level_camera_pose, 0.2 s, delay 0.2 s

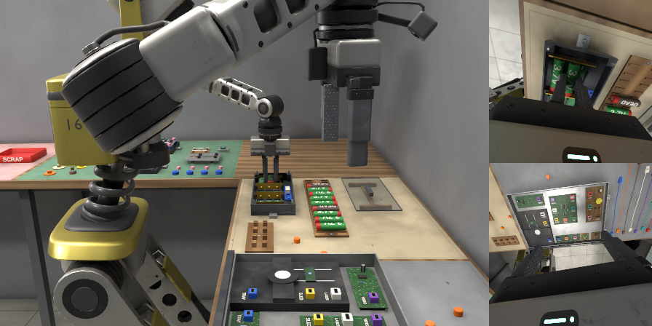R 114 134 547, 0 100 0, 7 0 -100, 110. L 64 415 1290, 0 100 0, 100 0 -5, 17. Base. Camera 449, -1 27 96, 100 3 0
R529533387500600500507500400110 L516604572500600500600500495017 B500500500

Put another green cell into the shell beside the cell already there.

L516603572499600500600501495032
